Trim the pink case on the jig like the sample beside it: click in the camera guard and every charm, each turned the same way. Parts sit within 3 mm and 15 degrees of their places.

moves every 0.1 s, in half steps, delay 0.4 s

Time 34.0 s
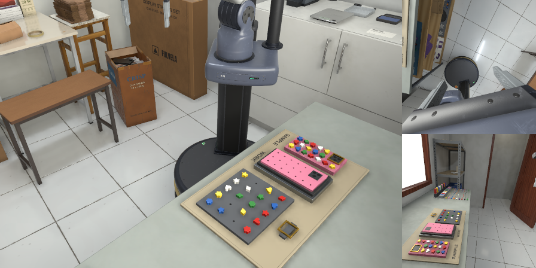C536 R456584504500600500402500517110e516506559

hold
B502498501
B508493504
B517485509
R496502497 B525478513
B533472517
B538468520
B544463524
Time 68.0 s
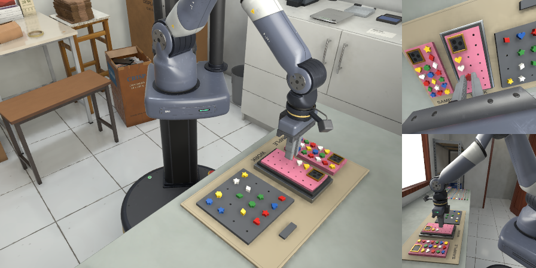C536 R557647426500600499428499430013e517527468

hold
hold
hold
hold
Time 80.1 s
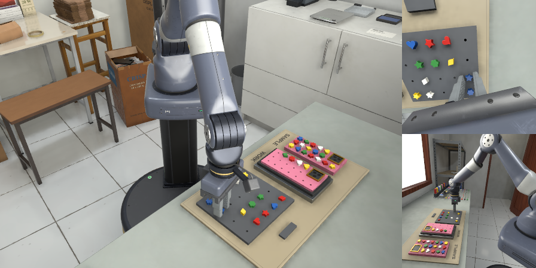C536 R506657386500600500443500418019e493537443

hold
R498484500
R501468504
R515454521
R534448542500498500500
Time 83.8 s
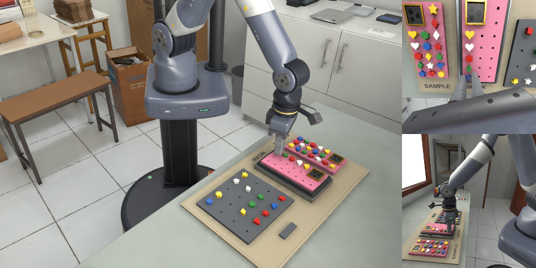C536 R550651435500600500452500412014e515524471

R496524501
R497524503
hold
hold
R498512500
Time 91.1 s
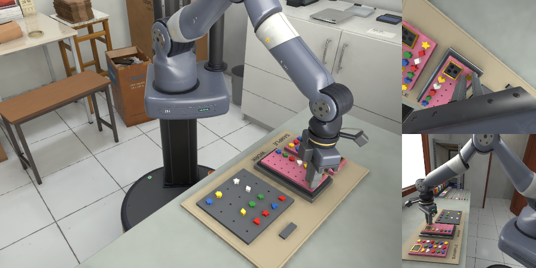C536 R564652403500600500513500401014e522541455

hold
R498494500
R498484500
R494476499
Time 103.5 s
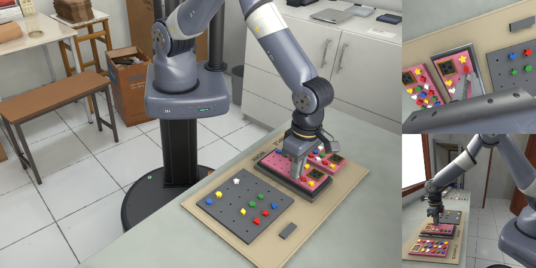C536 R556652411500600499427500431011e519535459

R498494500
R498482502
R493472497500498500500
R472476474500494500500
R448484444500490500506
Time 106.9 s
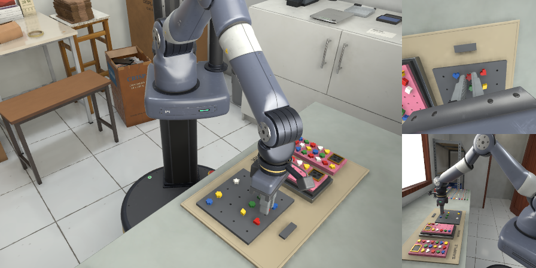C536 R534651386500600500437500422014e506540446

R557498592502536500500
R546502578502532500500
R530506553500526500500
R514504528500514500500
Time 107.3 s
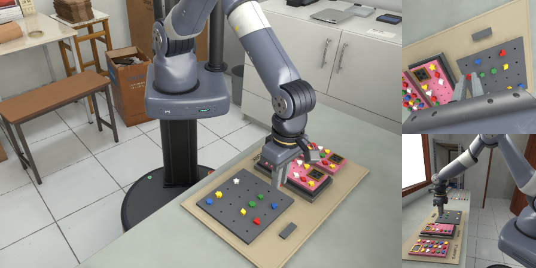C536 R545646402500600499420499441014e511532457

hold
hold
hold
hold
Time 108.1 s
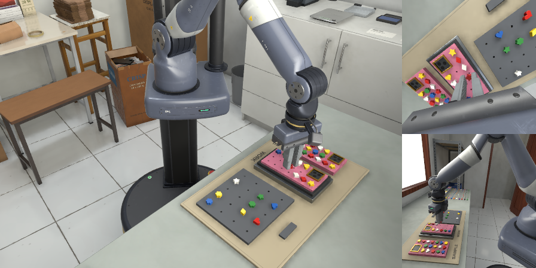C536 R553647415500600500410500457014e515530462

R500504500500500500500
R498500500
hold
hold
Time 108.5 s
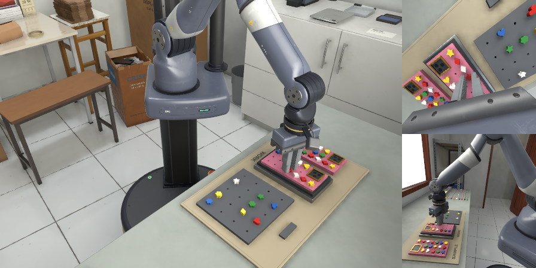C536 R553651415500600500409500458014e516532461

R498506502
R498512502
R498520502
R497524503
R497526503
hold
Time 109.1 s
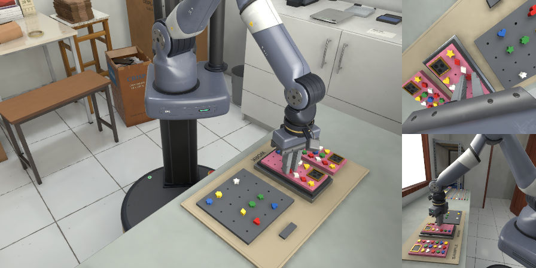C536 R553651415500600500409500458014e517532461

hold
R498510502
R498502500502500502510
R498500500502500500504
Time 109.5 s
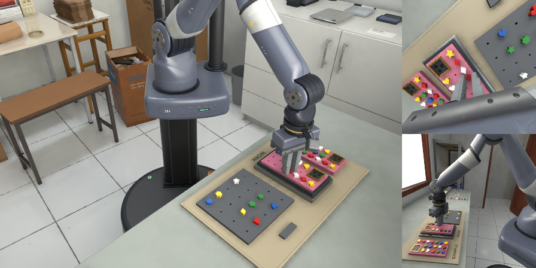C536 R553652415500600499409500458015e517532461

R498494500
R497482503
R494472499
R475476479498496500500
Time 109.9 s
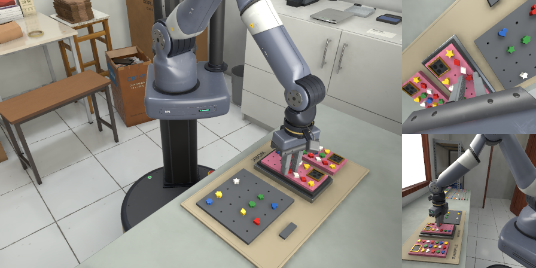C536 R553652415500600500409500458021e517532460

R452486460498494500503
R440494452500492500500
R440498450500490500500
R442506452500490500500
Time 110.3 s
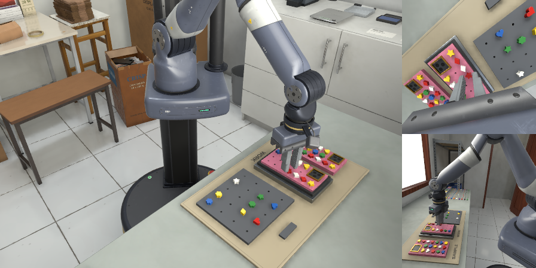C536 R551648413500600500410500457019e514530461

R444514453500492500500
R458526466500494500500
R475532481500494500500
R488522492
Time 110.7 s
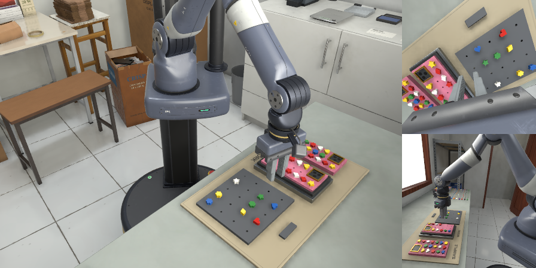C536 R538648402500600500413500451022e508531455

R494508499498498500500
hold
hold
R500506502
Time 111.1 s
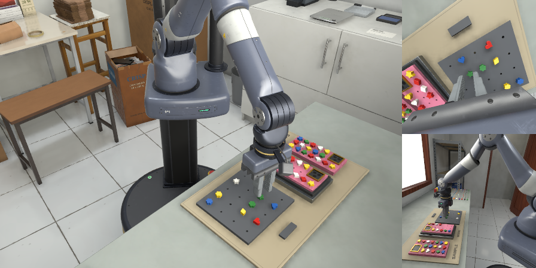C536 R532654397500600500415501448022e506535450

R498512502
R498512502
R498508500
hold
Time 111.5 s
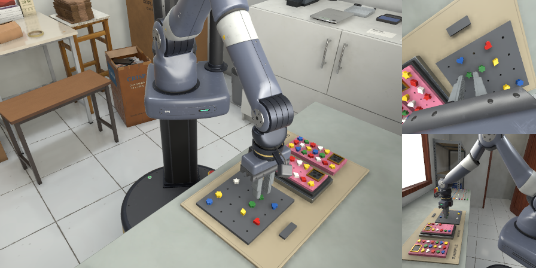C536 R532655397500600500415500448022e506535450

hold
R498498502500502500478
hold
R498498502500500500500
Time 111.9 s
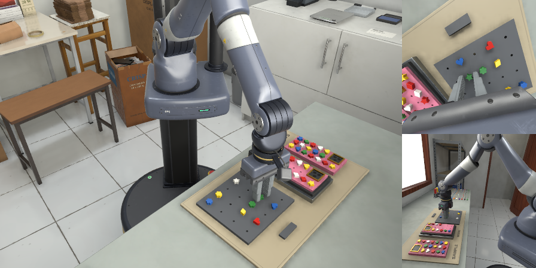C536 R532657397500600500415500448022e506537449

hold
hold
hold
R498486502
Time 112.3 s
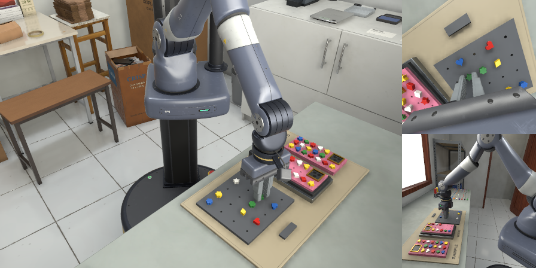C536 R532657397500600500415500448015e506536449

R501470504
R510456518500502500500
R522450534500506500500
R536462549500508500500
R542482558500508500500
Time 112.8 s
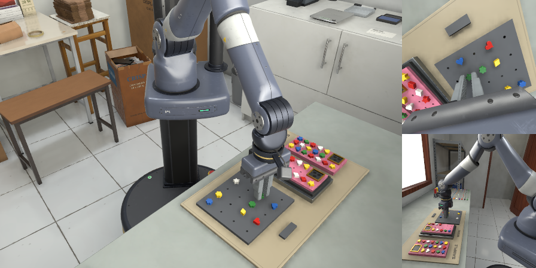C536 R532653397500600500414500448014e506535451

R545496562500506500500
R547500561502506500500
R539502555502506500500
R532504544500506498500
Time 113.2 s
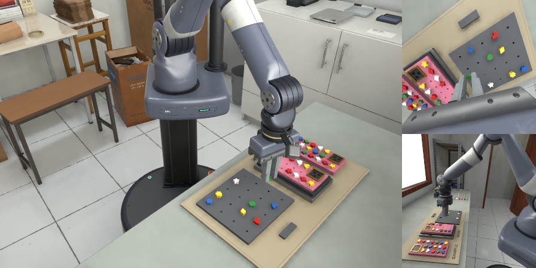C536 R539646406500600500412500452014e508529458

R516504525500504498500
hold
hold
hold
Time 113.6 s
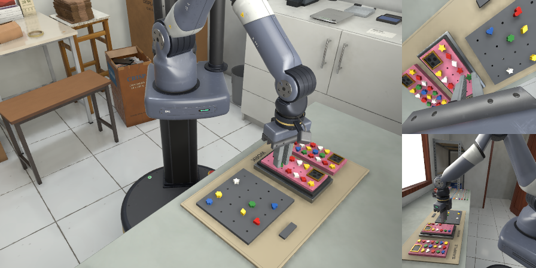C536 R548647418500600500410500456014e513527464

R498508500500498500500
R498518500
R498518500500498500500
R498512500
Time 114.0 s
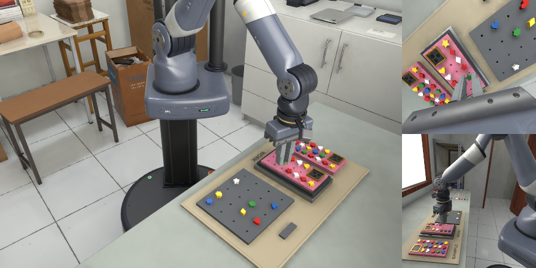C536 R549648419500600500410500457014e513527464

hold
R498500500
hold
hold
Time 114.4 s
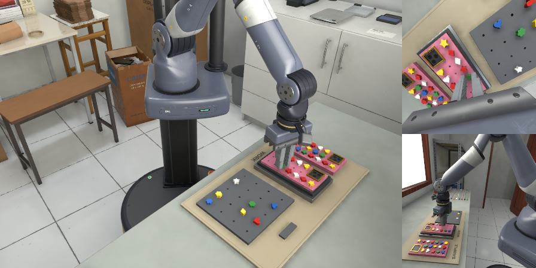C536 R549651419500600500410500456014e514529463

R496506501
R497512503
R497518503
R497524503
R497524503
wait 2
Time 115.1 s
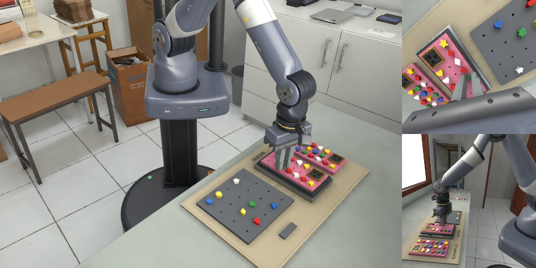C536 R549651419500600500410500456015e515529462

R496510501
R498502500500500500510
R498500500500500500504
R498498500
R498484500
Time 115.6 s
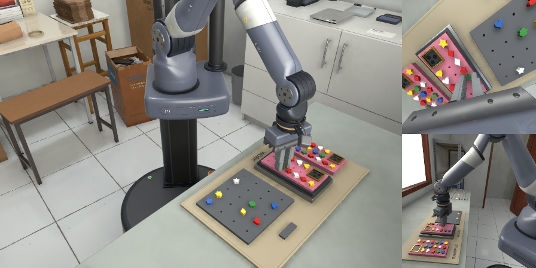C536 R549652419500600500410500456015e515529462

R495472497500498500500
R484474467500492500500
R475486434500484500503
R469494417500480500500
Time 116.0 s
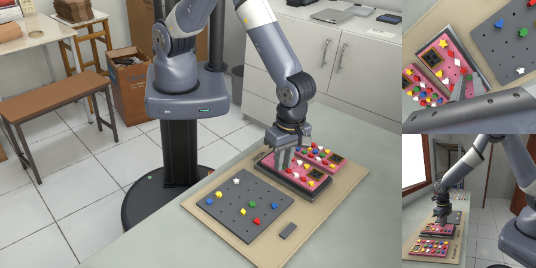C536 R549652419500600500410500456019e514529463

R469498419500478500500
R470506421500478500500
R473514424498478500500
R479526443498480500500
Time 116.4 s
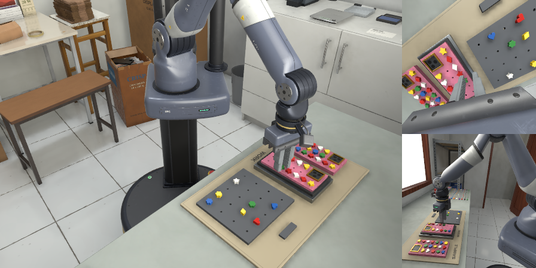C536 R545647406500600500415500447022e511531458

R487532468500484500500
R493522487500490500500
hold
hold
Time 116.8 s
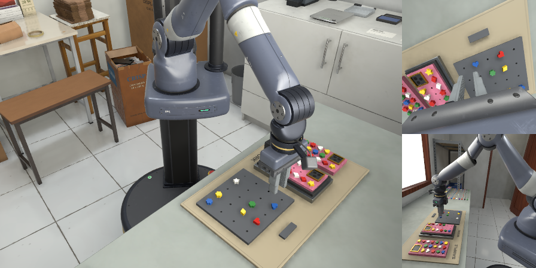C536 R539651391500600500425500434022e509538449

hold
hold
R498506502498502500500
R498514502498504500500
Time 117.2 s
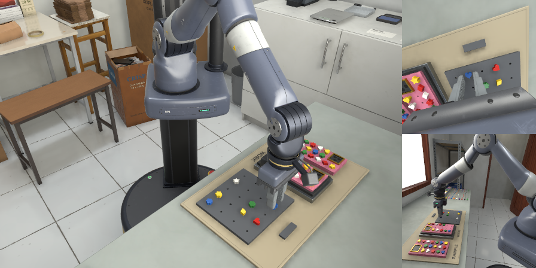C536 R539654389500600500428500431022e509541447

R498514502
R498508502
hold
hold
R498498500500500500478
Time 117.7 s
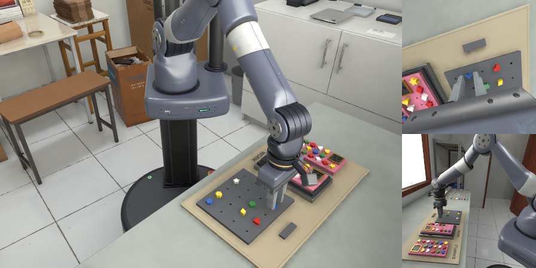C536 R539656389500600500427500432022e510542446

hold
hold
hold
hold
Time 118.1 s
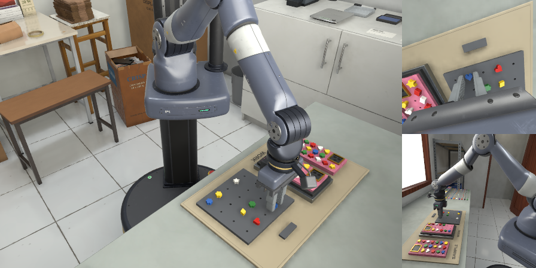C536 R539657389500600500427499432021e510542446

hold
R498484502
R499468506
R502452526500500498500
R506450552
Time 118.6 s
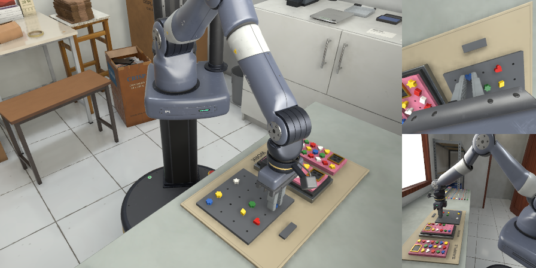C536 R539657389499600500427499432014e510542446

R513464577
R517484593
R516496599
R516498597502498500500
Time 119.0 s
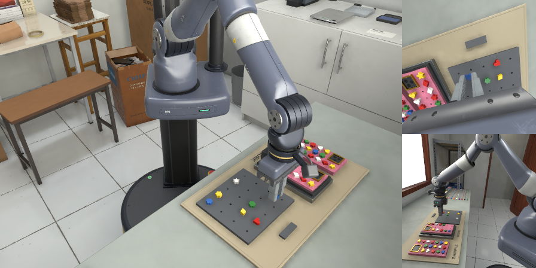C536 R540647397500600499427500432014e509535452

R512502579
R509506557
R503504530
R500500510
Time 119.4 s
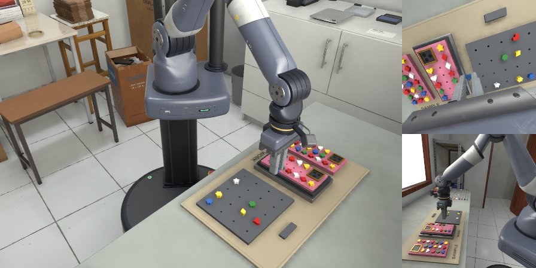C536 R544646417500600500427500431014e510526463

hold
hold
hold
hold
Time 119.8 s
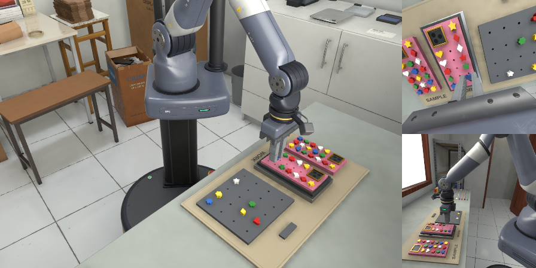C536 R545647423500600500427500431014e511525466

R498510500
R498520502500502500500
R498518502
R498512500
hold
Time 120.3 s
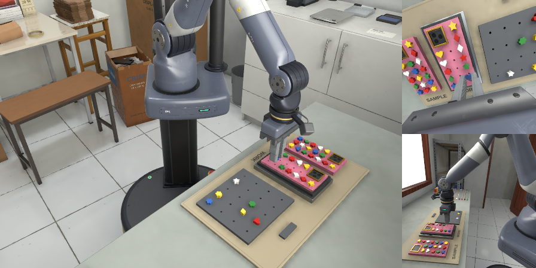C536 R545648423500600500427500431014e512525466

hold
hold
hold
R498506502
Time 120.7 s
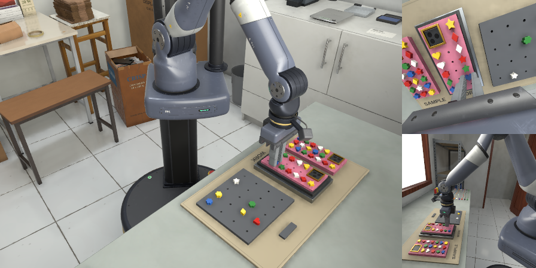C536 R545651423500600500427500432014e513527464

R498512502
R498518502
R498524502
R497524503
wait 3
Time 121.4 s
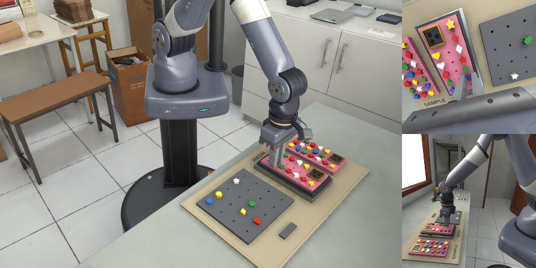C536 R545652422501600500427500432015e513527464

R498510502
R498500502500500502510
R498498502500500500504
R498494502
